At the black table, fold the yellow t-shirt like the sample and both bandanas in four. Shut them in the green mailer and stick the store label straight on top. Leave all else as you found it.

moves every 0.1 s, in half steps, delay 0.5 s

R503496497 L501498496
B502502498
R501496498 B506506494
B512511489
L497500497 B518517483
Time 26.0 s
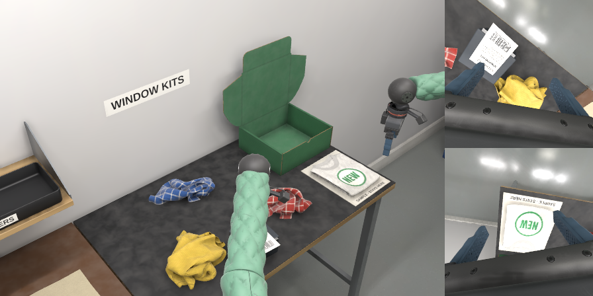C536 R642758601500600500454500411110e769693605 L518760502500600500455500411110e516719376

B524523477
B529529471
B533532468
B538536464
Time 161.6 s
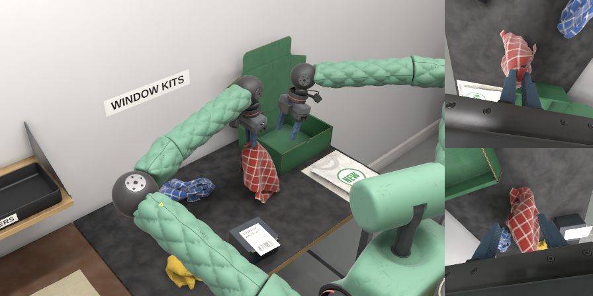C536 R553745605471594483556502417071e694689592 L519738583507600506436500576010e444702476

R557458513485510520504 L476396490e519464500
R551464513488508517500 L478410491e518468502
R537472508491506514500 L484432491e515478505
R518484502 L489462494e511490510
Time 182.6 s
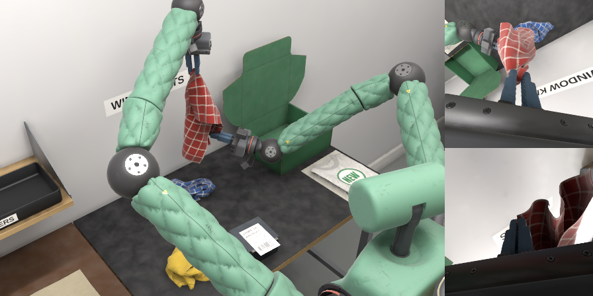C536 R487745607405486528472499404002e649689603 L473675582502598517400501509010e449674459

R522452499489502471500e523438457 L490506491
R520452498487500470500e511426447 L490508491
R518454497487500470500e499414434 L490508491
R516458497487500470500e485406424 L490506491
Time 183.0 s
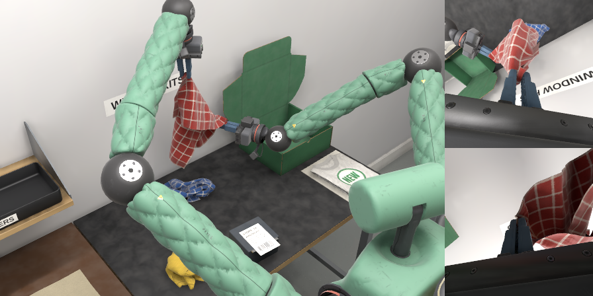C536 R494735608409503542458500409002e656675595 L468677580502598517400501509010e447675456

R515462499490500473500e478416425 L492506493
R513466500492502479500e479438442 L496504494
R513472500491502482500e485466468 L497506495
R513472500491502482500e491484482 L499504497
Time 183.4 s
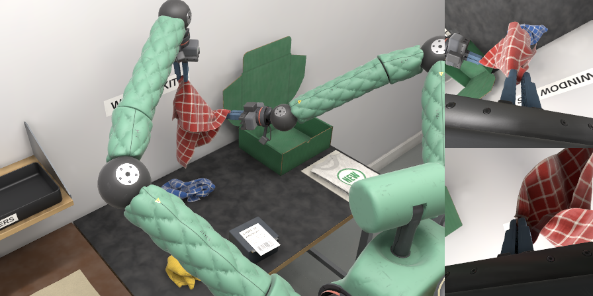C536 R498726608412525540458500409002e662659583 L467679578502598517400501509010e445676455

R513472500491500482500e494492492 L499504497
R511472497493500483500e492494493 L499506496
R511468497493500483500e491492495 L497504495
R512468496492502480500e491498501 L497506495
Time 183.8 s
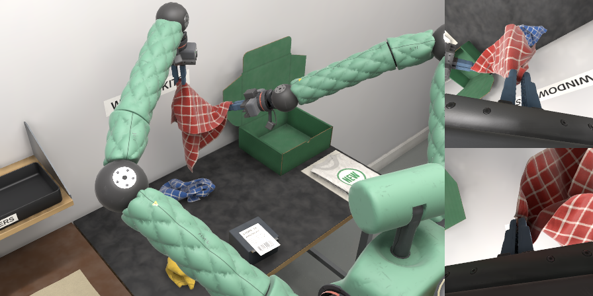C536 R501719608418543538458500409002e662646570 L465681577502598517400501509010e444677454

R514464496490502478500e498518520 L497508495
R519460494489500475500e505542544 L497512495
R523454493488498473500e505552554 L495514496
R528450492486500472500e497552554 L496518499
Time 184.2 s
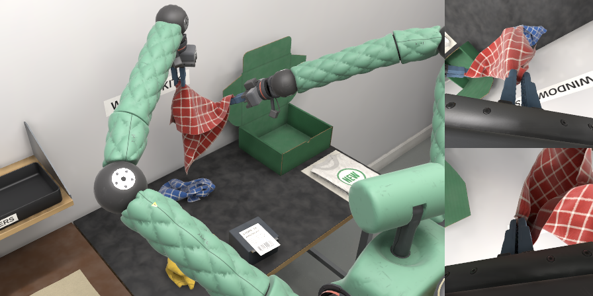C536 R503714609423554536458500409002e664643567 L465682578502598517400501509010e443678453

R531446489487500470500e489550553 L495522496
R532446487487500470500e479536537 L496524494
R530442487487500470500e469526530 L496526494
R530442485487500470500e462512519 L497528497
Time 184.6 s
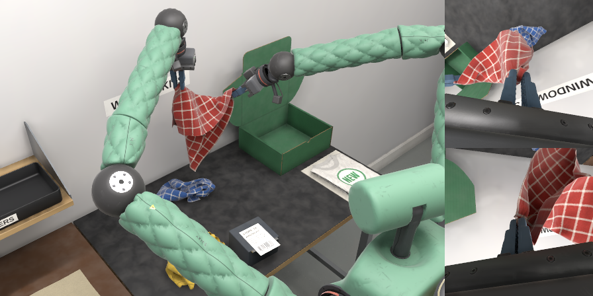C536 R506706608434568531458501409002e667649571 L464685577502598517400501509010e442680453

R531440489489500471500e458494505 L497528497
R529442489489502471500e451484494 L499532497
R527440490489502471500e446496505 L499534496
R524438491487502470500e437502511 L501536496
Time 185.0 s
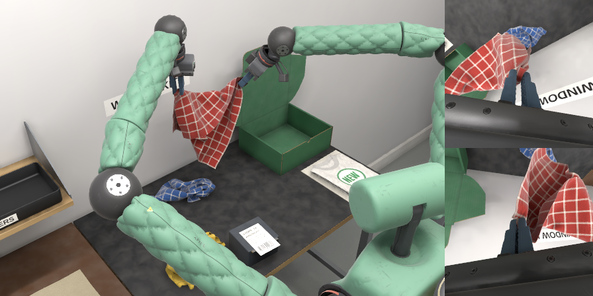C536 R513696606449583523458500409002e667656578 L463691577502598517400500509010e440683451

R522438497487500470500e431510517 L505540497
R518446497490500473500e435508512 L508536496
R513456498494502479500e444500505 L509530497
R509472497496502488500e460496499 L508516496
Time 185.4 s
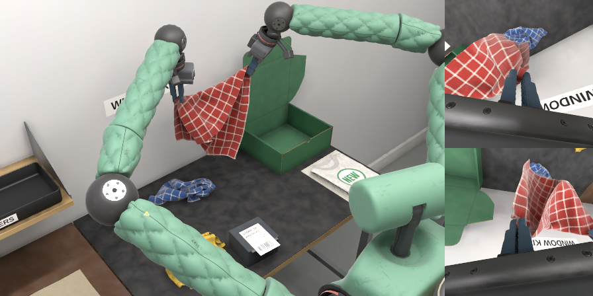C536 R519684604467593515458500409002e661654578 L463698577502598517400501509010e438686451

hold
hold
hold
hold
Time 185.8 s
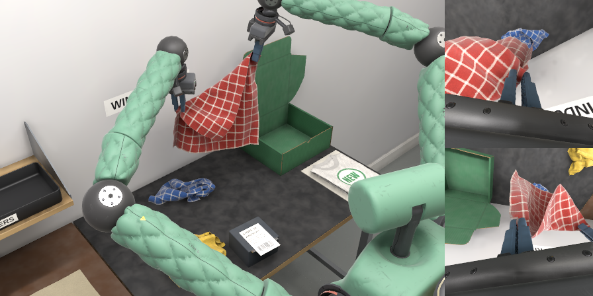C536 R523673604485599507458500409002e652654579 L464706577502598517400501509010e436689450

hold
hold
L503496499
hold
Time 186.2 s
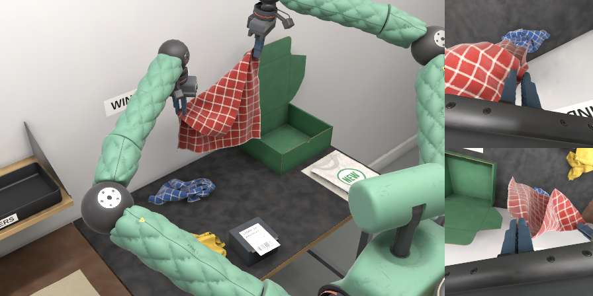C536 R524672604487599506458500409002e651653579 L464707577502598517400501509010e435689450

R501496496
hold
hold
hold
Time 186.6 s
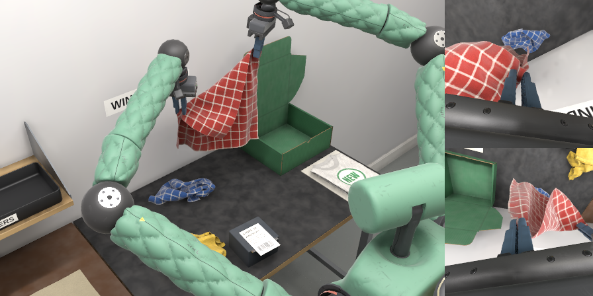C536 R524672604487599506458500409002e651653579 L464707577502598517400501509010e435689450

hold
hold
L503496497500500500510
hold
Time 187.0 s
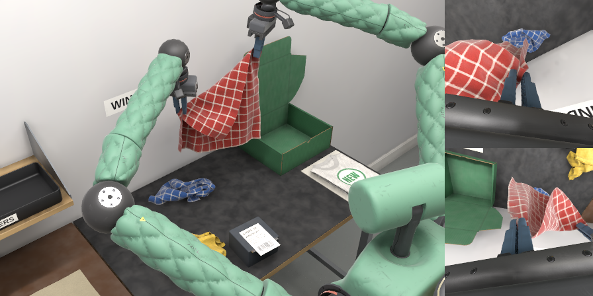C536 R524672604487599506458500409002e651653579 L464707578502598517400501509010e436689450

hold
hold
hold
L499498497500500500491
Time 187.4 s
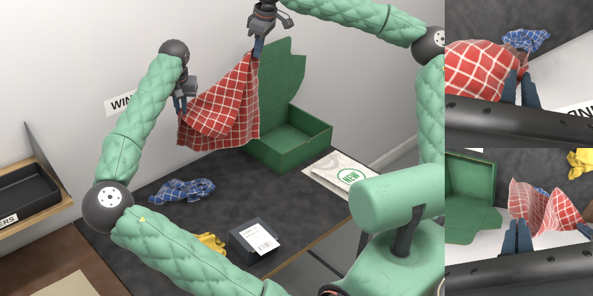C536 R524672604487599506458500409002e651653579 L464707578502598517400501509018e436689450

hold
hold
L501496496500500500520
hold
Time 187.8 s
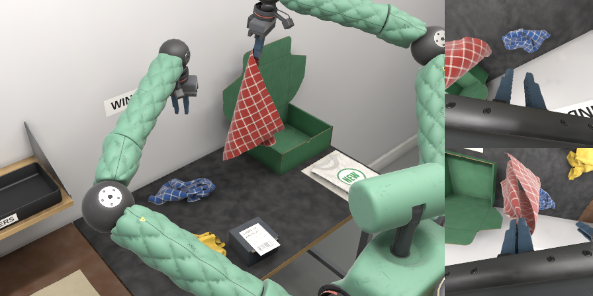C536 R524672604487599506458500409002e651653579 L465707578502598517400501509020e436689450

hold
hold
L501498496500500500512
L499498496
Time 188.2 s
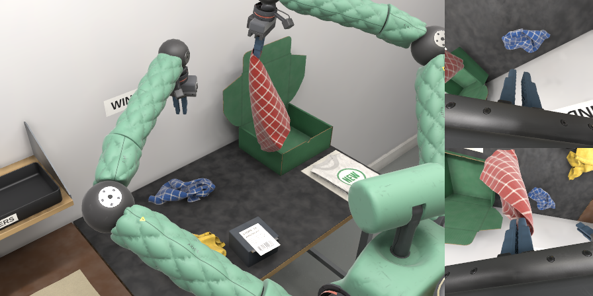C536 R524672604487599506458500409002e651653579 L464707577502599517400501509027e436689450

L496496492500500500507
L490494484
L482492473500500500506
L471490461
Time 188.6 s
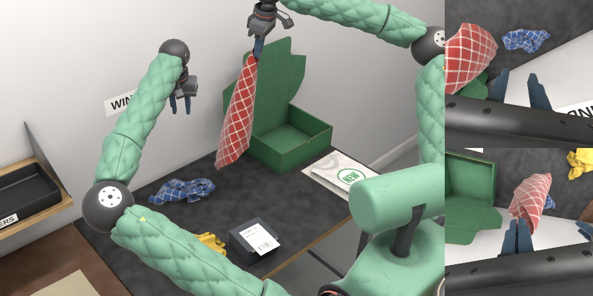C536 R524672604487599506458500409002e651653579 L465707577502599517400501509044e436689450

L463488454502500501503
L466488455e486508472
L471490461500500500500e490504478
L483492475
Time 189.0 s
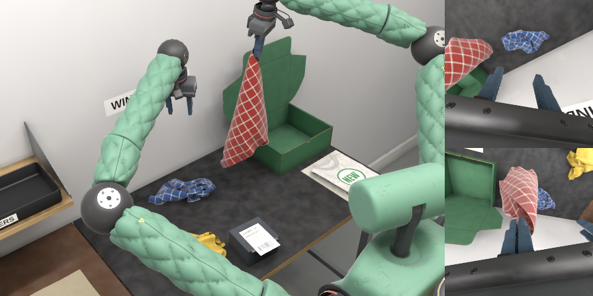C536 R524672604487599506458500409002e651653579 L463706575502599517400501509057e434690448

hold
hold
hold
hold
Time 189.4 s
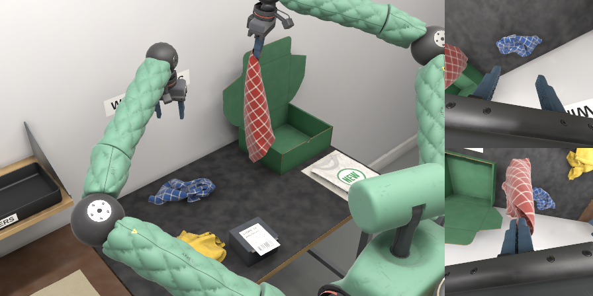C536 R524672604487599506458500409002e651653579 L455704566502598517400500509060e431690439

hold
L501496496
L503496497
L503496497
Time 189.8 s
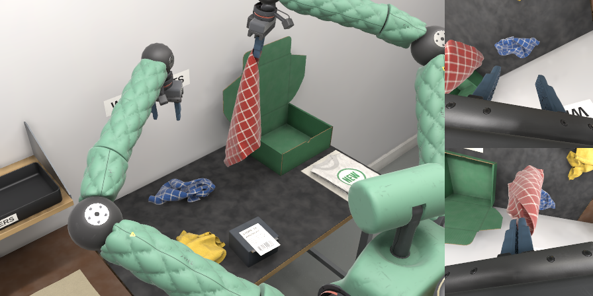C536 R523672604487599506458500409002e651653579 L454704566502598517400500509060e431690438

hold
hold
hold
hold
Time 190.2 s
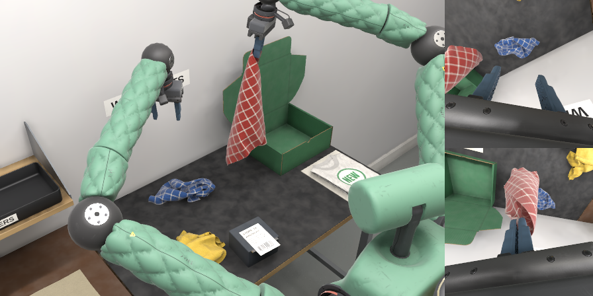C536 R523672604487599506458500409002e651653579 L455704565502598517400500509060e431690438

hold
hold
hold
hold
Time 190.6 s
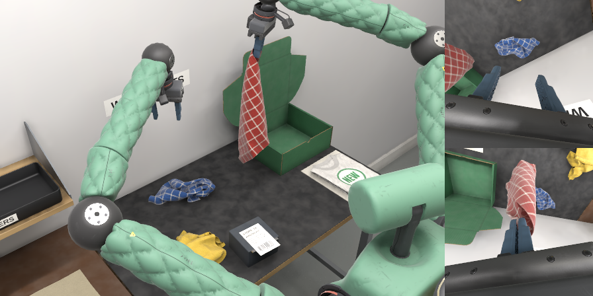C536 R524672604487599506458500409002e651653579 L455704565502598517400500509060e431690438

hold
hold
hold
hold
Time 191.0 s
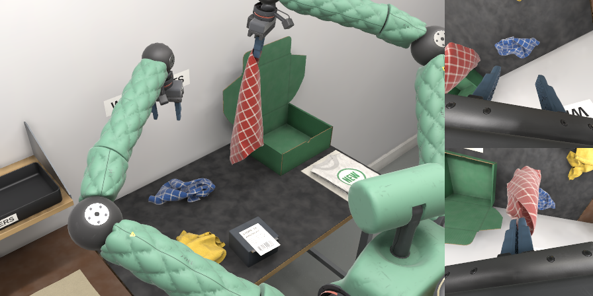C536 R524672604487599506458500409002e651653579 L455704565502598517400500509060e431690438

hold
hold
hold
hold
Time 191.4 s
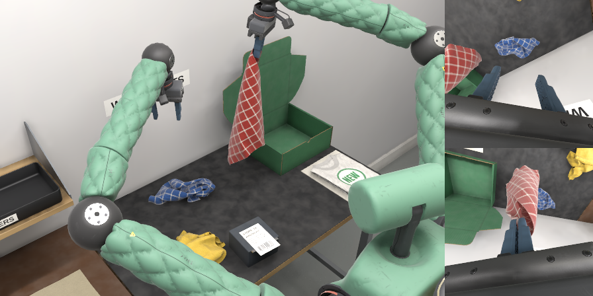C536 R524672604487599506458500409002e651653579 L455704565502598517400500509060e431690438

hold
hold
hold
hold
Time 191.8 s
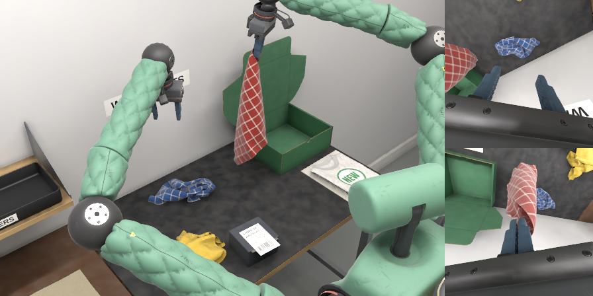C536 R524672604487599506458500409002e651653579 L455704565502598517400500509060e431690438

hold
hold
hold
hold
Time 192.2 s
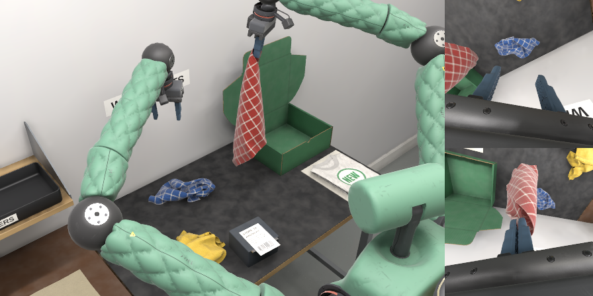C536 R524672604487599506458500409002e651653579 L455704565502598517400500509060e431690438

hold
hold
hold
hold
